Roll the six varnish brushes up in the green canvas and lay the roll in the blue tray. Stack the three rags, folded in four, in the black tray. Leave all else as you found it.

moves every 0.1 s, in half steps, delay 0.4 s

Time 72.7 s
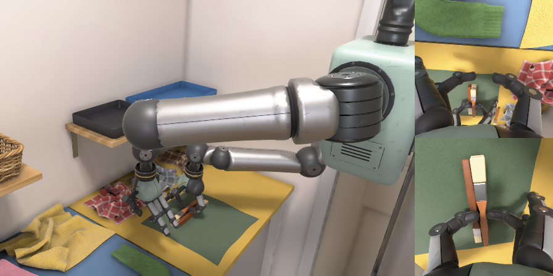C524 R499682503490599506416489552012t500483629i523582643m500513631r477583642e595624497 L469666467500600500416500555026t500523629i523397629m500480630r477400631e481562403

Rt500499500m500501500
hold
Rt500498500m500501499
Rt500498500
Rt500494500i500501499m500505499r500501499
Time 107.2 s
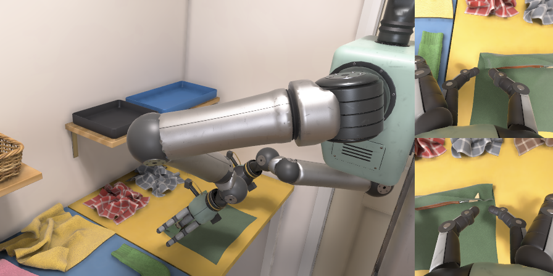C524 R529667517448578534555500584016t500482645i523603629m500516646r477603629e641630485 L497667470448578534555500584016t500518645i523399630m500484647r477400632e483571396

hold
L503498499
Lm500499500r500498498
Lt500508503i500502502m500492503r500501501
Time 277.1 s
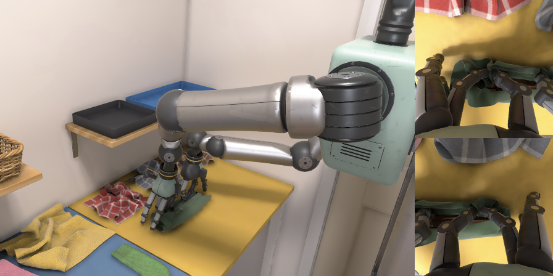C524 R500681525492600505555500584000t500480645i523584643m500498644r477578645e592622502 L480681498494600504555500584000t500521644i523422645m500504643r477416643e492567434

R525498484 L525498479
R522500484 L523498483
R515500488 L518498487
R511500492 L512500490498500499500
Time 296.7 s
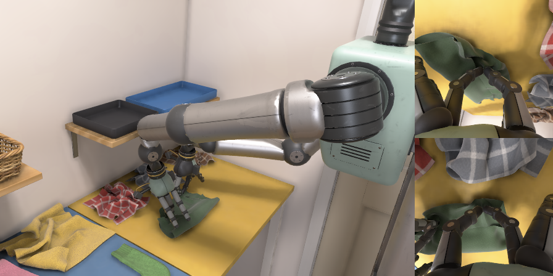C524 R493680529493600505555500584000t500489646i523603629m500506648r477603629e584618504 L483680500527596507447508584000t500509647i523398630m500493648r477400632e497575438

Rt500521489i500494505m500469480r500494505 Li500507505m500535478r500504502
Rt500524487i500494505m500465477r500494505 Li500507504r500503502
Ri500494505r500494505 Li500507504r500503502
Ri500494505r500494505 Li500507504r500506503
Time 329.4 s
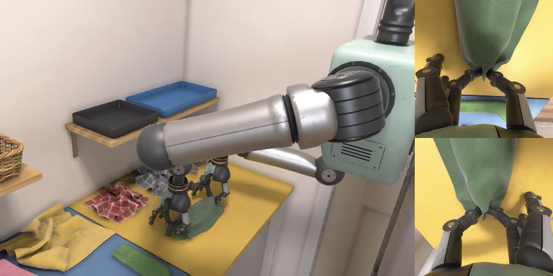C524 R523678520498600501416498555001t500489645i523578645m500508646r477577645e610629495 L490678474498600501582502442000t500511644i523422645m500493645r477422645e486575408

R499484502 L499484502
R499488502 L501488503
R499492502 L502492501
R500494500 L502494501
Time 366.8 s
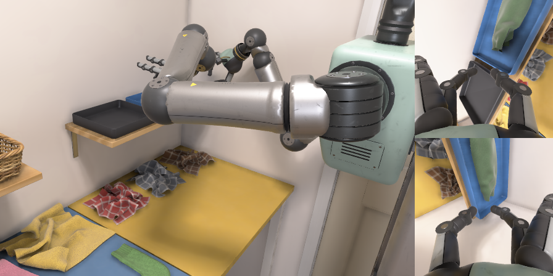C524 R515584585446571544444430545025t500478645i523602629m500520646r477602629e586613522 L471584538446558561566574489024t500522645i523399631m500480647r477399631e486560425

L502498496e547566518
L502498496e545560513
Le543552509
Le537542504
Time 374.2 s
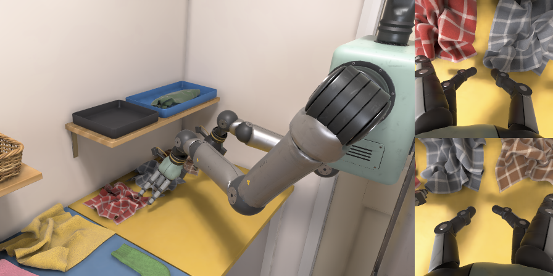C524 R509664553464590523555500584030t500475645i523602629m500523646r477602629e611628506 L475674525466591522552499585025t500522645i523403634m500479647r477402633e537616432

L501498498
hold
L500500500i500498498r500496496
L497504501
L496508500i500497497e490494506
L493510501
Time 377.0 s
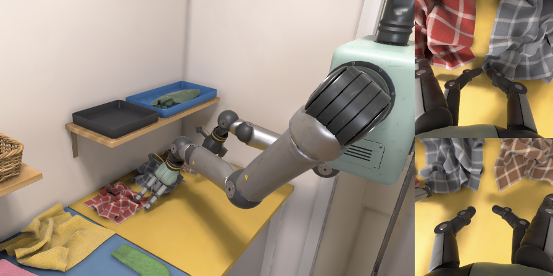C524 R509664553464590523555500584030t500475645i523602629m500523646r477602629e611628506 L472680527466591522552498585005t500513645i523400632m500490647r477402633e535614435

L499496497t500495500m500506499
Lt500496499m500503499
Lm500504498
L502498496t500498499m500503498
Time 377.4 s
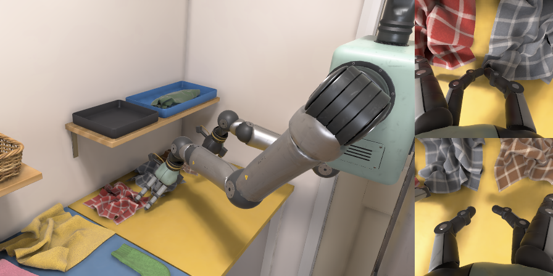C524 R509664553464590523555500584030t500475645i523602629m500523646r477602629e611628506 L472680527466591522552498585000t500509645i523400632m500494647r477402633e535614435

Lt500497499m500504498
Li500498498m500505498r500497497
L499498497
Li500499499
Lr500497497
hold
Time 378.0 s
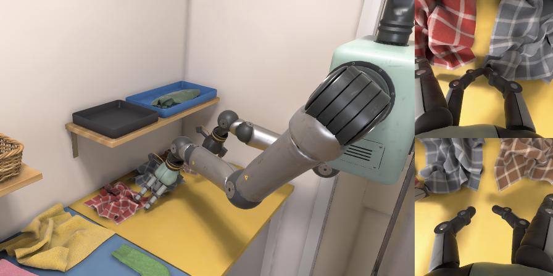C524 R509664553464590523555500584030t500475645i523602629m500523646r477602629e611628506 L472680526466591522552498585000t500508646i523401632m500493648r477402633e535614435

Lm500504498
hold
Lt500497498
Lm500505498
Li500498498
L502496496t500497498i500499499m500506497r500496497
L503492495i500499499r500497498
L506486494t500496498i500500499m500507497r500499499
L508482493i500500499
L510480490i500500499m500506497r500501501
L511480483498500499500t500497498r500503502
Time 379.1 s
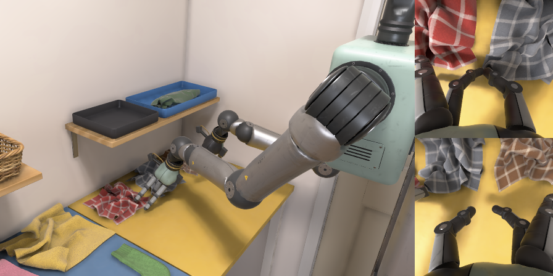C524 R509664553464590523555500584030t500475645i523602629m500523646r477602629e611628506 L472680526466591522552498585000t500507645i523403634m500494647r477403634e535614435

L515480476497500496500i500497498
L519480469496500495500r500502501
L523482465496500495500m500505498r500503502
L522482467497500494500r500504502
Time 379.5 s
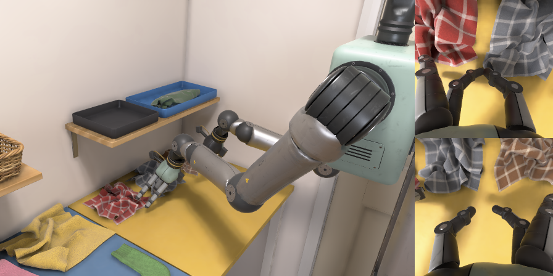C524 R509664553464590523555500584030t500475645i523602629m500523646r477602629e611628506 L473676525466591522552498585000t500507645i523407637m500494647r477402634e536616432

L518486471t500497499
L513488480499500497500
L508494489
L503496495498500499500
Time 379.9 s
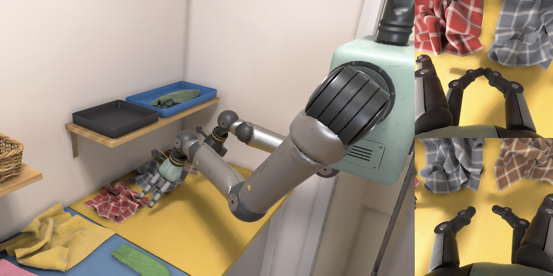C524 R509664553464590523555500584030t500475645i523602629m500523646r477602629e611628506 L478673518469593520552499585000t500508644i523404635m500494647r477406636e538620426

Lm500504498
Lt500497498
hold
L499498502t500501499i500499499m500500499r500498499
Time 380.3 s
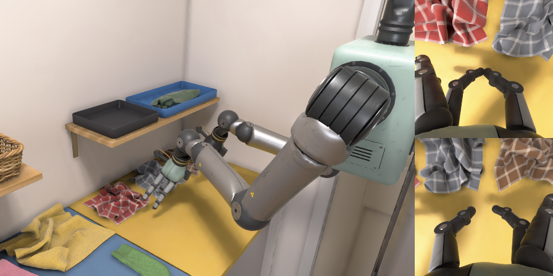C524 R509664553464590523555500584030t500475645i523602629m500523646r477602629e611628506 L480671515471594519552499585000t500508645i523404635m500494647r477410638e539621424

L497498505t500511500i500496497m500490500r500495497
L494500511t500520501m500481501r500492495
L492502516t500520501i500493493m500480501r500492494
L491502522498502499500t500514500i500496497m500486500r500492494
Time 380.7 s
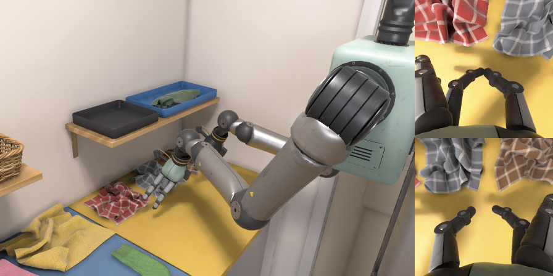C524 R509664553464590523555500584030t500475645i523602629m500523646r477602629e611628506 L480671515471594519552499585000t500508644i523404635m500494647r477409638e539621424

L490502524t500506500i500496496m500494500
L488504523i500496496
L487506520499502497500i500497497
R502498496 L488508519m500501500
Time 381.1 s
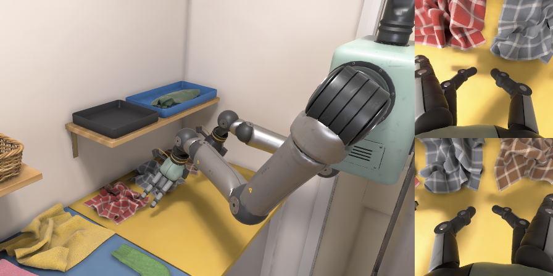C524 R509664553464590523555500584030t500475645i523602629m500523646r477602629e611628506 L478672519472594518553500585033t500526645i523401633m500475647r477401632e537618429

L491510518
L491514513498502499500t500499500
L492514511m500501499
L495516509
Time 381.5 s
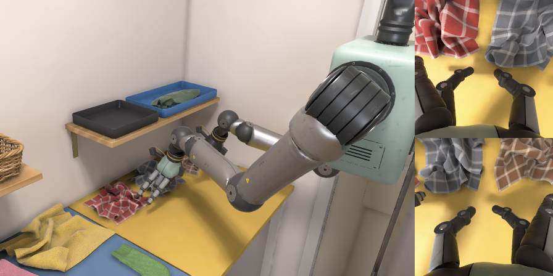C524 R509664553464590523555500584030t500475645i523602629m500523646r477602629e612628506 L475673524473595518554499584037t500528645i523398629m500473647r477397629e536614435

L495516504
L497516501
R501498498 L500516500
L500516500
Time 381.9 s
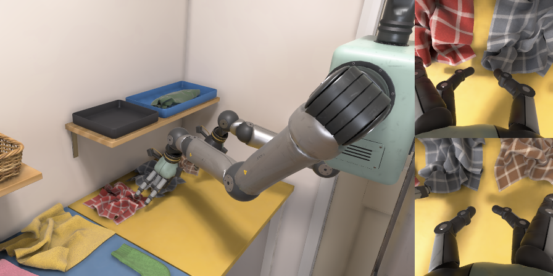C524 R509664553464590523555500584030t500475645i523602629m500523646r477602629e612628506 L473677527474595517554500584035t500527645i523397629m500475647r477397629e534611440

L499514497
L499510497
L501508498
hold
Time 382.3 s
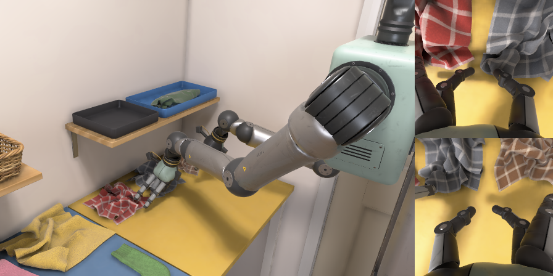C524 R509664553464590523555500584030t500475645i523602629m500523646r477602629e612628506 L472681528474595517554500584035t500527645i523397629m500475646r477397629e534609442

hold
hold
Lt500498500m500502500
Lt500496500m500504500
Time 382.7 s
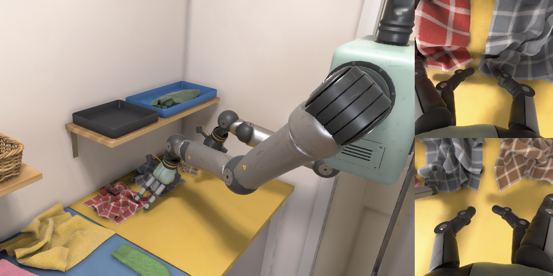C524 R509664553464590523555500584030t500475645i523602629m500523646r477602629e612628506 L472683528474595517554500584034t500526645i523397629m500475646r477397629e534608442

hold
Lt500496500m500504500
Lt500496500m500504500
Lt500496500m500504500
Lt500496500m500504500
Lt500496500m500504500
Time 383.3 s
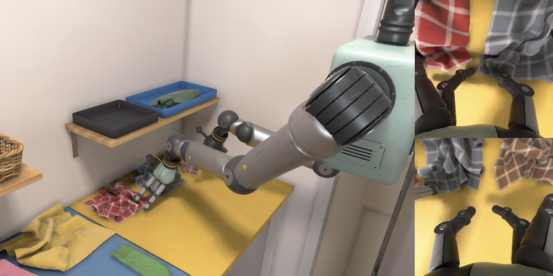C524 R509664553464590523555500584030t500475645i523602629m500523646r477602629e612628506 L472683528474595518554499584029t500524645i523397629m500478646r477397629e534608442

Lt500496500m500504500
Lt500495500m500504500
Lm500504500
Lt500495500m500504500
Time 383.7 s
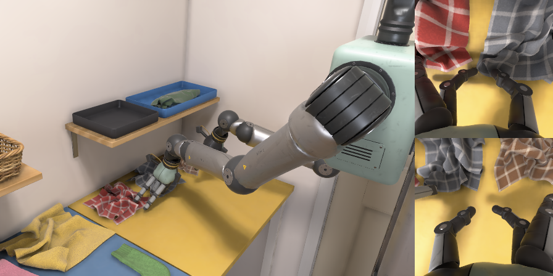C524 R509664553464590523555500584030t500475645i523602629m500523646r477602629e612628506 L472683528474595518554499584022t500522645i523397629m500482646r477397629e534608442

Lt500495500m500504500
Lt500495500m500504500
Lt500495500m500504500
Lt500495500m500504500
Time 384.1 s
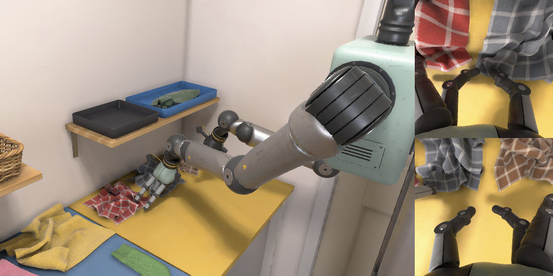C524 R509664553464590523555500584030t500475645i523602629m500523646r477602629e612628506 L472683528474595518554499584016t500519645i523397629m500486646r477397629e534608442

Lt500494500m500504500
Lm500505500
Lt500494499m500505500
Lt500494499m500505500
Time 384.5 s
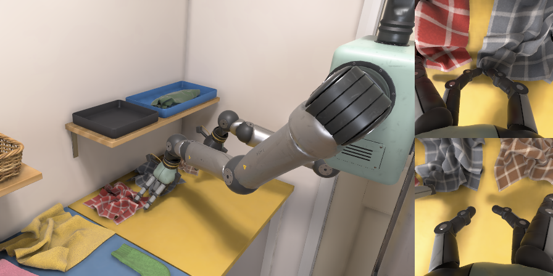C524 R509664553464590523555500584030t500475645i523602629m500523646r477602629e612628506 L472682528474595518554499584008t500516645i523397629m500490646r477397629e534608442

Lt500494500m500505500
Lt500494499m500506499
Lt500497499m500504499
Lt500489495i500503503m500517492r500502501
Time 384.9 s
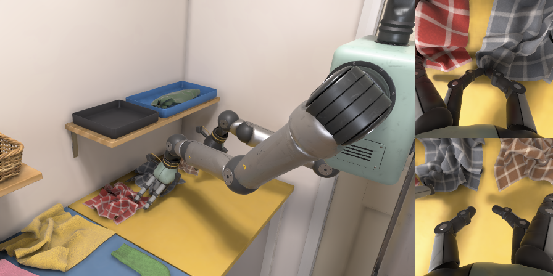C524 R509664553464590523555500584030t500475645i523602629m500523646r477602629e612628506 L472682528474595518554499584001t500512646i523397629m500494647r477397629e534608442

Lt500481490i500506505m500527483r500505504
Lt500476487m500534477r500506505
Li500506505m500533478r500506505
Li500506505m500529481r500506505
Lt500480489i500507505m500529480r500506505
Li500507505r500507505
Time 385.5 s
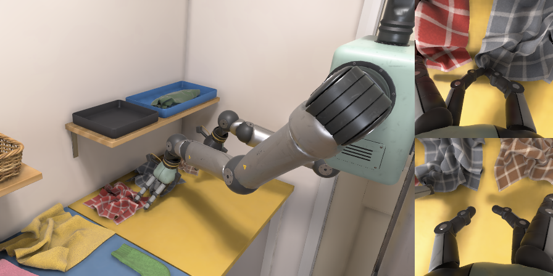C524 R509664553464590523555500584030t500475645i523602629m500523646r477602629e611628506 L472682528474595518554499584000t500510645i523401632m500496647r477401632e534608442

Li500506504r500507504
Li500507504r500504502
Lr500504502
Lr500506503
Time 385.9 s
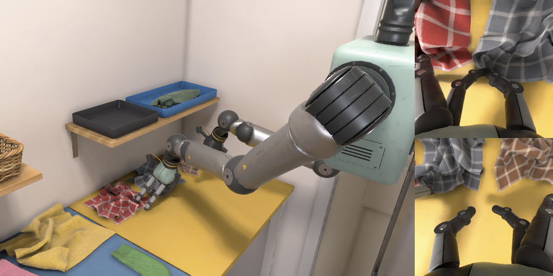C524 R509664553464590523555500584030t500475645i523602629m500523646r477602629e611628506 L472683528474595518554500584000t500508644i523408638m500498646r477407637e534608442

Li500504502r500507504
Li500504502
Li500504502r500505502
Li500504502r500504502
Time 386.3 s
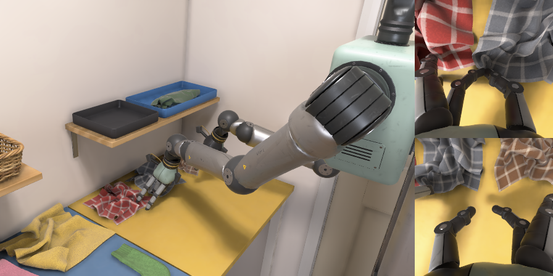C524 R509664553464590523555500584030t500475645i523602629m500523646r477602629e612628506 L472683528474595518554500584000t500508644i523415642m500497647r477413641e534608442

hold
Lr500505502
Lr500504502
Li500501500
Lr500504502
Lt500481490m500529481r500503501
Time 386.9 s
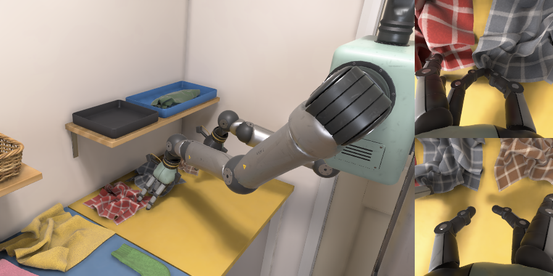C524 R509664553464590523555500584030t500475645i523602629m500523646r477602629e612628506 L472682528473595517554500584000t500508644i523422645m500497647r477419643e534608443

L501504494t500492495i500492496m500514490r500496498
Lt500511499i500486492m500490498r500490494
Lt500521500i500481489m500476500r500482488
Lt500523501i500484489m500476501r500483488
L502500496t500523502i500488491r500487490
Lt500518501m500490501
Lt500513500m500493500
Lt500509500m500495501r500499499
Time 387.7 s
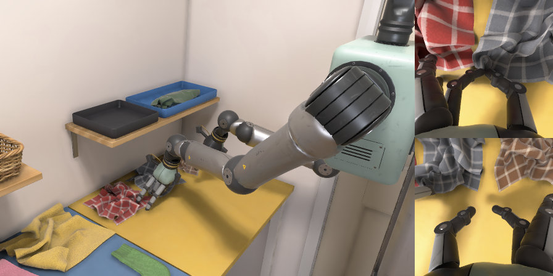C524 R509664553464590523555500584030t500475645i523602629m500523646r477602629e611628506 L472683528474595517554500584014t500517643i523406636m500485646r477407636e534609442

L500498496t500501500m500502500
L500494496t500488499i500500499m500515497r500503503
L500492496t500478496i500503502m500527491r500505504
L501486498t500475494i500506505m500530488r500506505
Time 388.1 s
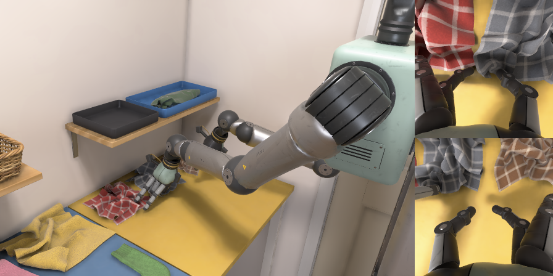C524 R509664553464590523555500584030t500475645i523602629m500523646r477602629e612628506 L472683528474595517554500584045t500536645i523400632m500473646r477398629e534609442

L503480499t500482495i500508506m500518493r500506505
L503476499t500493500i500509506m500502502r500506505
L500474500t500503503i500508506m500490507r500507505
L499472502501500503500t500506504i500501501m500486508r500507504
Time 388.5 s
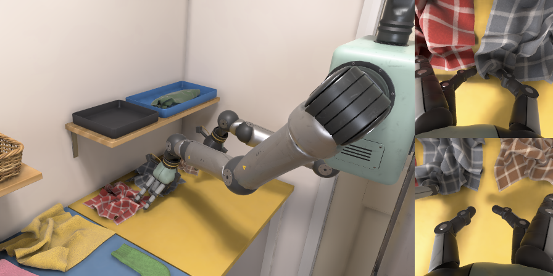C524 R509664553464590523555500584030t500475645i523602629m500523646r477602629e612628506 L472682528474595517554500584018t500525643i523404635m500490642r477401632e534609442

L501472503t500505503i500495496m500490505r500504503e491500495
L502478501t500501502i500487490m500491503r500492494
L500482500t500503501i500487490m500491501r500489492
L501490498t500506500i500488490m500489500r500489491
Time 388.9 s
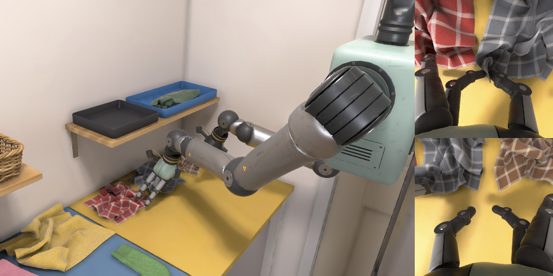C524 R509664553464590523555500584030t500475645i523602629m500523646r477602629e612628506 L472677528474595517554500584006t500517642i523413641m500494642r477408637e534609441

L501494498t500509500m500489500r500493494
Li500493494m500492500
Li500493494
Li500496496
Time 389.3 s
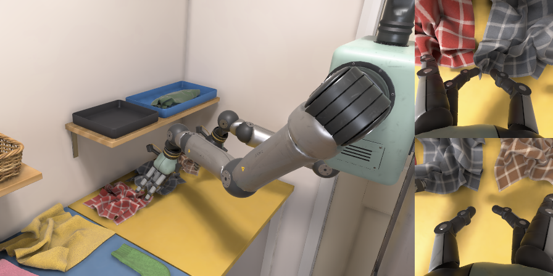C524 R509664553464590523555500584030t500475645i523602629m500523646r477602629e612628506 L472673529473595517554500584022t500521645i523404635m500482646r477403633e533610440

Li500498498
L501500498
L503504499
L503508499501498498500
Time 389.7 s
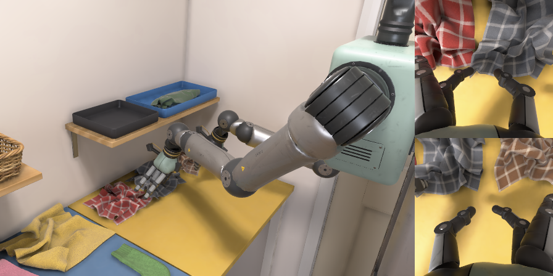C524 R509664553464590523555500584030t500475645i523602629m500523646r477602629e612628506 L472672529473595517554500584038t500529645i523398630m500473646r477398629e533610441

L502516501502494496500
L504522502500492496500
L504522502499494497500
L502522501499496497500
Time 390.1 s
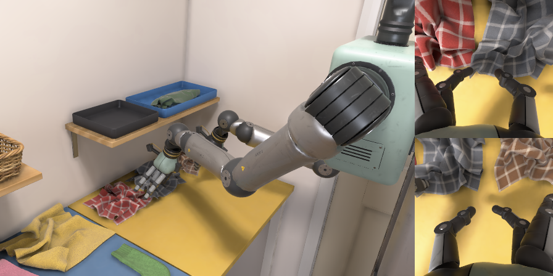C524 R509664553464590523555500584030t500475645i523602629m500523646r477602629e612628506 L472673529473595517554500584039t500529645i523397629m500472646r477398629e533609441

L503520499501496498500
L504516497
L502512496e489492503
L501510498e486490504
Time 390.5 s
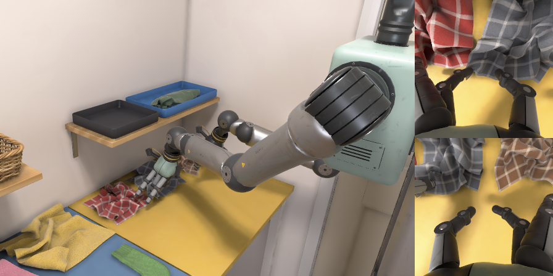C524 R509664553464590523555500584030t500475645i523602629m500523646r477602629e612628506 L472678530475595516550499587039t500529645i523397629m500472646r477398629e533606445

L499506497
L501504498
L502504496
Lm500499501
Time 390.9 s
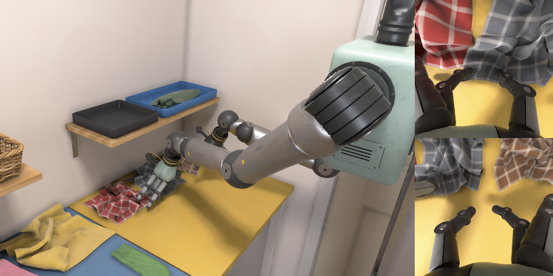C524 R509664553464590523555500584030t500475645i523602629m500523646r477602629e612628506 L472682530475596516549498587039t500529645i523397629m500472646r477398629e532605445

hold
hold
Lt500497500m500502501
Lt500495500m500504501
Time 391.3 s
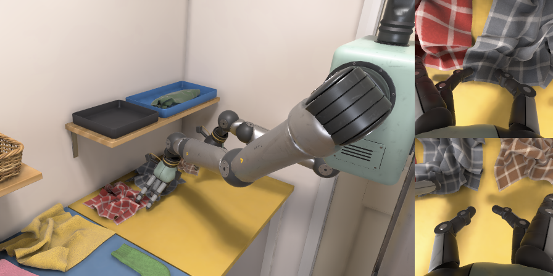C524 R509664553464590523555500584030t500475645i523602629m500523646r477602629e612628506 L472683530475595516549498587039t500529645i523397629m500472646r477398629e532605445

hold
Lt500495500m500504500
Lt500495500m500505500
Lt500495500
Lt500495500
Lt500495500m500504500
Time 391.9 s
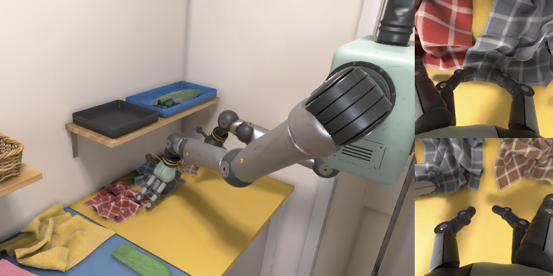C524 R509664553464590523555500584030t500475645i523602629m500523646r477602629e611628506 L472683530475595516549499587033t500525645i523397629m500474647r477398629e532605445

Lt500495500m500504500
Lt500495500m500504500
Lt500495500m500504500
Lt500495500m500504501
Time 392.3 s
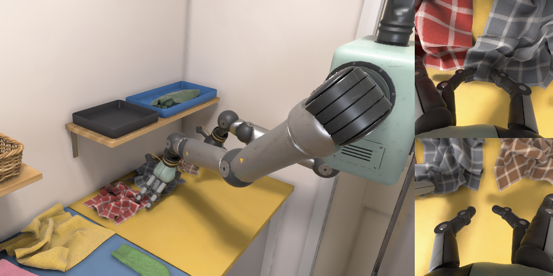C524 R509664553464590523555500584030t500475645i523602629m500523646r477602629e611628506 L472683530475595516549498587026t500520645i523397629m500477646r477398629e531605445

Lt500495500m500504501
Lt500494500m500504500
Lt500494500m500505500
Lt500494500m500505500
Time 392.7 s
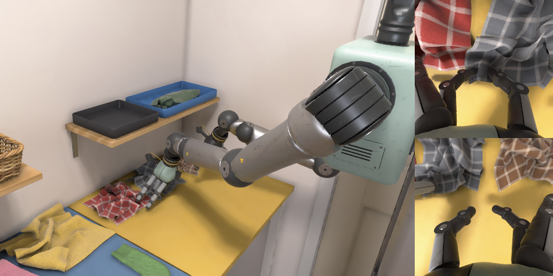C524 R509664553464590523555500584030t500475645i523602629m500523646r477602629e612628506 L472683531475595517549498587018t500516645i523397629m500481646r477398629e532605445

Lt500494500m500505500
Lt500494500m500505500
Lt500494499m500506499
Lt500493499m500506499
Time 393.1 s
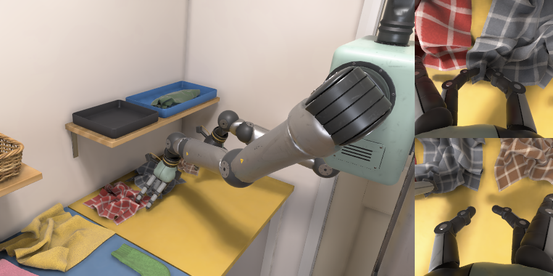C524 R509664553464590523555500584030t500475645i523602629m500523646r477602629e612628506 L472682531475595517549498587008t500511645i523397629m500485647r477398629e532605445

Lt500493499m500507499
Lt500495498m500507498
Lt500487493i500504504m500520491r500503503
Lt500479488i500506505m500531483r500505504
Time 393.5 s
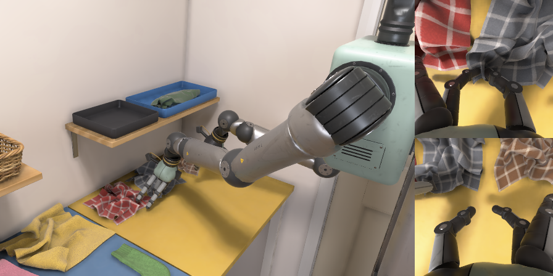C524 R509664553464590523555500584030t500475645i523602629m500523646r477602629e612628506 L472682531475595517549498587003t500508646i523397629m500487647r477398629e532605445

Lt500477487i500506505m500534480r500506505
Li500506505r500506505
Li500506505r500506505
Li500506505r500507505
Li500506504r500507504
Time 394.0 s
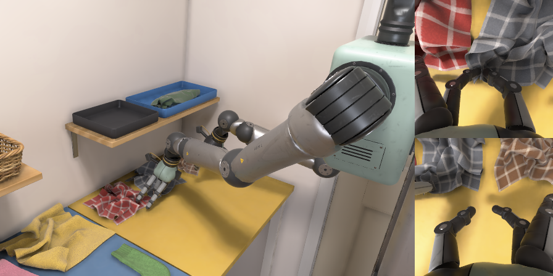C524 R509664553464590523555500584030t500475645i523602629m500523646r477602629e611628506 L472682531475595516549498587000t500506645i523401632m500489647r477401632e532605445

Li500504503r500507504
Lr500507504
Li500503502r500507504
Li500501501r500507504
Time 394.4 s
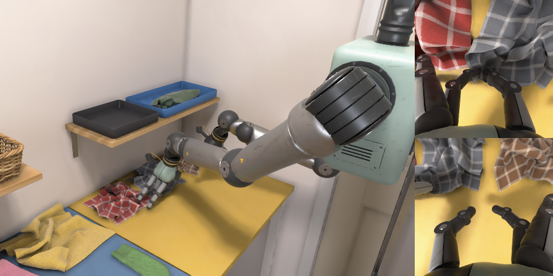C524 R509664553464590523555500584030t500475645i523602629m500523646r477602629e611628506 L472682531475595516549498587000t500506645i523408638m500489647r477408637e532605445

Lr500507503
Lr500507503
hold
hold
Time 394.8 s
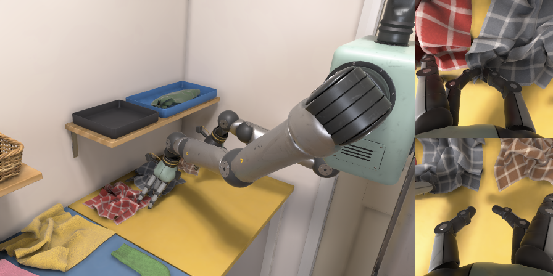C524 R509664553464590523555500584030t500475645i523602629m500523646r477602629e611628506 L472682531475595516549498587000t500506645i523412640m500489647r477416642e532605445

hold
Lr500504502
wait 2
L503502495
L504498493
L506490494
L506482492
L506476492t500480489m500530483r500502501
L507476490t500486493m500522490r500502501
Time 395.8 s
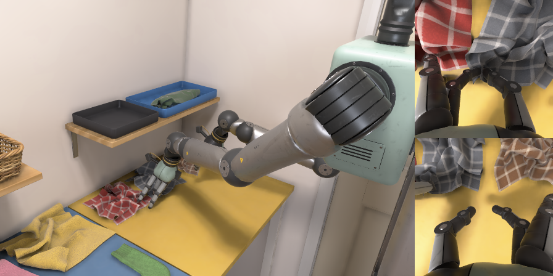C524 R509664553464590523555500584030t500475645i523602629m500523646r477602629e611628506 L472682530475595516549499587000t500506645i523412641m500489647r477419643e532605445

L510478485499498497500t500489495m500518493
L511480479
L517484468499496497500
L522490459500494496500m500518492
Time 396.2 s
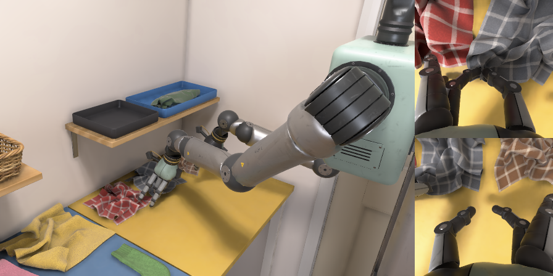C524 R509664553464590523555500584030t500475645i523602629m500523646r477602629e612628506 L473679529475595516549498587000t500506645i523412641m500488647r477422645e533609442

L524494454498494495500t500487494m500519491r500499500
L525494452498492495500t500485493m500522489
L522498450498492495500t500483491m500525487
L519500451499492493500t500482490m500528485
